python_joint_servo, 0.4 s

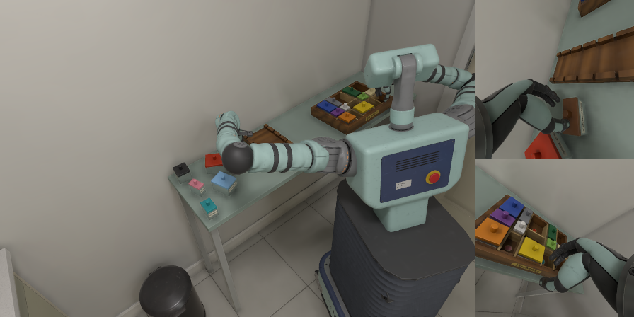R joints 72 67 -32 136 109 -128 119, 464 -184 143, 0 0 -100, 100 0 0, 36, tips 13 15 104, 20 64 106, 5 63 106. L joints 84 125 -83 116 127 -50 0, 416 466 94, -11 3 -99, -95 30 12, 35, tips 12 -15 104, 20 -63 106, 5 -63 105. Torso joints 152. Base. Camera -601 577 978, 73 -7 -68, -21 -97 -13
right.servo_j([1.252, 1.173, -0.557, 2.374, 1.910, -2.239, 2.076])
right.gripper.move(0.036)
right.move_thumb(0.013, 0.015, 0.104)
right.move_index(0.020, 0.064, 0.106)
right.move_middle(0.005, 0.063, 0.106)
left.servo_j([1.457, 2.188, -1.450, 2.033, 2.223, -0.879, 0.003])
left.gripper.move(0.035)
left.move_thumb(0.012, -0.015, 0.104)
left.move_index(0.020, -0.063, 0.106)
left.move_middle(0.005, -0.063, 0.105)
torso.move(0.152)
base.move(0.000, 0.000, 0.000)

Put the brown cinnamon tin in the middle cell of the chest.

right.move_thumb(0.013, 0.016, 0.104)
right.move_index(0.020, 0.064, 0.105)
right.move_middle(0.005, 0.064, 0.106)
left.servo_j([1.429, 2.166, -1.476, 2.035, 2.164, -0.812, 0.005])
left.gripper.move(0.011)
left.move_thumb(0.012, -0.027, 0.104)
left.move_index(0.020, -0.051, 0.105)
left.move_middle(0.005, -0.052, 0.105)
